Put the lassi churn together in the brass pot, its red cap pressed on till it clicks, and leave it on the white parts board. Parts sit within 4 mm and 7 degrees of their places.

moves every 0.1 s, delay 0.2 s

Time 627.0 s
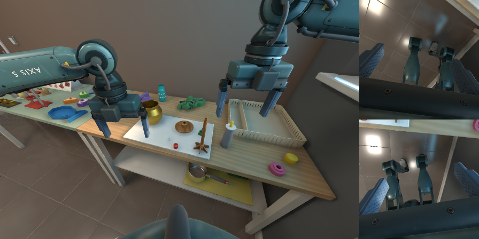C537 R539548313500600499600500502110e604506278 L458567312500600500600500502110e389522283

hold
B503500495
B510501482
B519501465
B527501451
B532501440
B534501436
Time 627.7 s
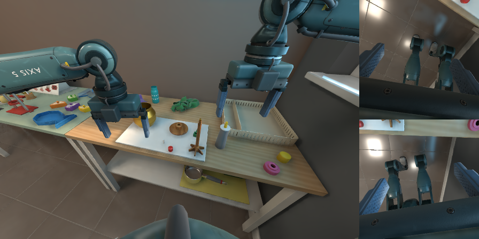C537 R539548313500600500600500502110e603506279 L458567312501600500600499502110e388522280

B535501436
B531501443
B525501454
B517501468
B508501485
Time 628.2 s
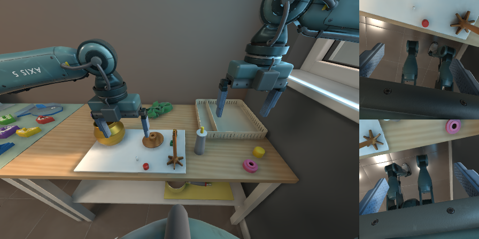C537 R539548313500600499600500502110e603506278 L458568312500600499600500502110e388522279

hold
hold
hold
hold
hold
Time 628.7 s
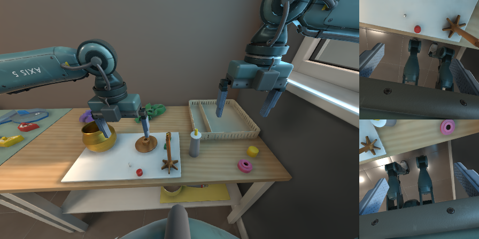C537 R539548313500600499600500502110e604506279 L458567312500600500600500502110e390522284

hold
L508499503500500500460
L518498506500500500460
L527496508500500500460
L533495510500500500460
L538496512500500500460
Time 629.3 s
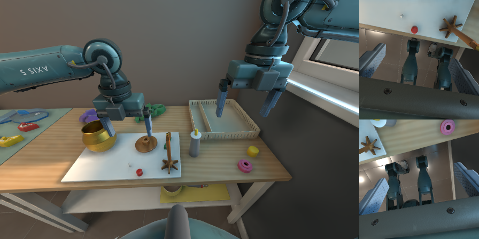C537 R539548313500600499600500502110e604506278 L462567314500600500600500502101e393521286

L539497512501500500460
L535498511501500500466e533492514
L530499509
L521502507
L514504505
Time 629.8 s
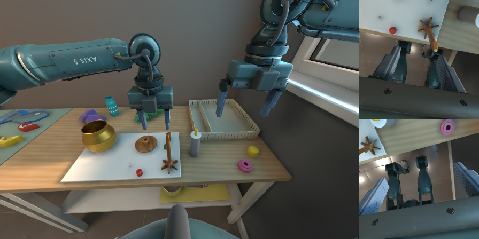C537 R539548313500600499600500502110e604506278 L481565320500600500600500502056e410518296

L507503502
hold
hold
hold
L499512499
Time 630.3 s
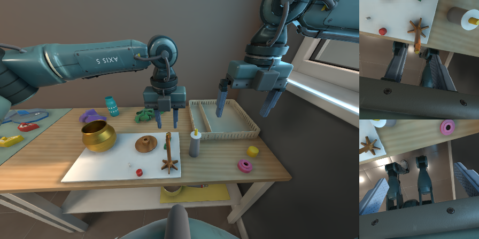C537 R539548313500600499600500502110e604506278 L488566322500600500600500502040e417518299

L499525497
L499534497
L499536498
L499530499
L500523499
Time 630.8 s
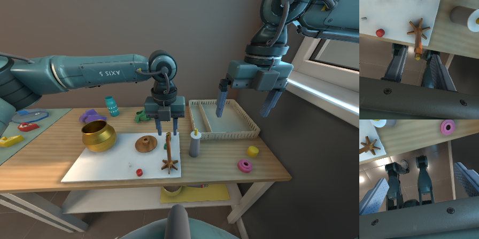C537 R539548313500600499600500502110e604506278 L487575321500600500600500503040e416522300

L500513499
hold
hold
L500499501500500500460
hold
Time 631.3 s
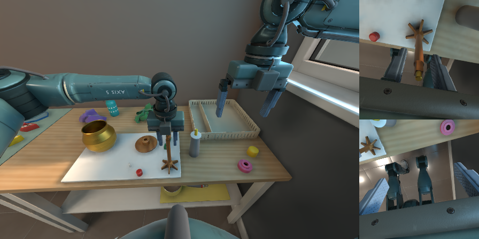C537 R539548313500600499600500502110e604506278 L487586320500600500600500503040e415527301

L500500500
hold
hold
hold
hold
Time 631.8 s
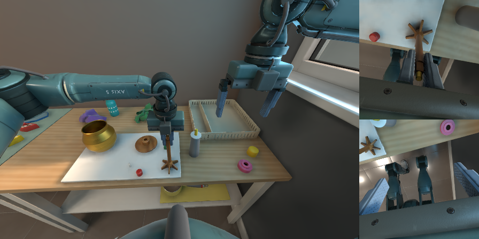C537 R539548313500600499600500502110e604506278 L487586321500600500600500502014e415527301

hold
L499488500
L496476501e499485496
L490465504
L481460507
L471462510
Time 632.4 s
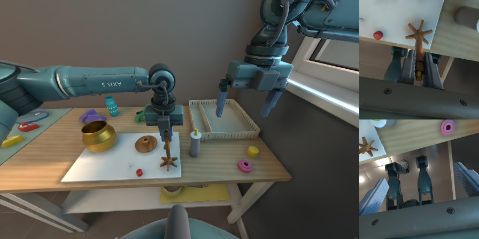C537 R539548313500600499600500502110e604506278 L486579321500600500600500502014e415524300

L463467513
L457475515
L454480516
L452485517
L452487517e479500485
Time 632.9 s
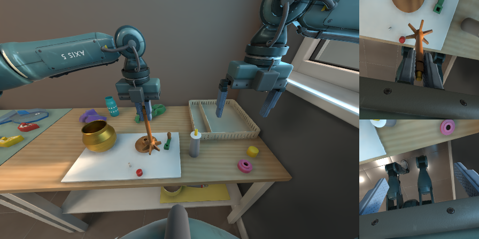C537 R539548313500600499600500502110e604506278 L467561328501600500600499502014e404519293

L451488517e481499485
L451488517e484500487
L451488517
L451488517
L451487517
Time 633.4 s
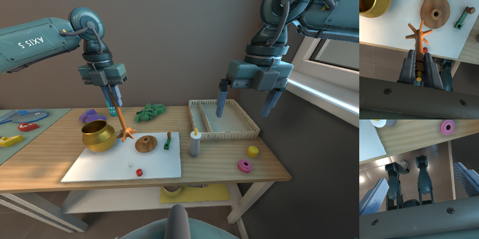C537 R539548313500600499600500502110e604506278 L441554337501600500600499502014e392519285

L452488517500500501500
L452490517
L452492517
L456497515
L462503513
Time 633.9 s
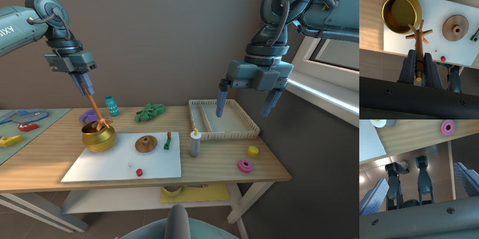C537 R539548313500600499600500502110e604506278 L414547346501600500600499502014e388520281

L474509509
L487513506
L495509503
hold
hold
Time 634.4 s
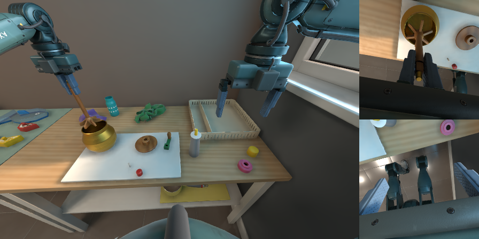C537 R539548313500600499600500502110e604506278 L399551352500600500600500502014e388521282

hold
hold
L502504502
L504510504500499500500
L503518503
L501525501e494507497
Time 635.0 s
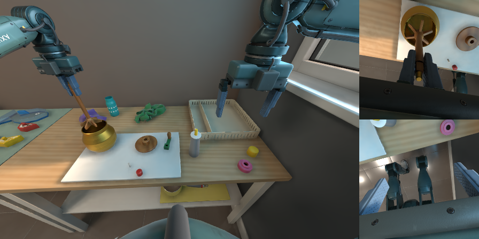C537 R539548313500600499600500502110e604506278 L399552352500600501600500502014e388522282

L499532500
L499536500
L500538500
L500537500
L500532500
